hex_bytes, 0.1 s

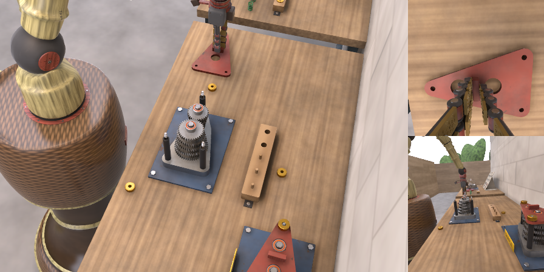R 49 1141 1226, 0 100 0, -28 0 -96, 11. Camera 2018, 0 80 59, 100 0 0

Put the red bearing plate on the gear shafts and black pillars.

80480C78D800800800FFF
